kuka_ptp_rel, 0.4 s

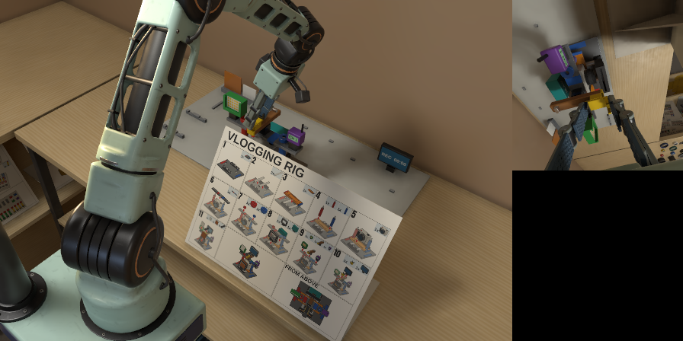R joints -19 36 -18 91 37 58 -107, 566 149 214, 1 35 -94, -100 0 -1, 43. Torso joints 421. Base. Camera -197 -388 912, 60 41 -69, 61 -79 5

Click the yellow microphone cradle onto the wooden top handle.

PTP_REL {A1 0.10, A2 -1.05, A3 -0.14, A4 0.30, A5 -0.46, A6 0.61, A7 0.22}
GRIP(33.8)
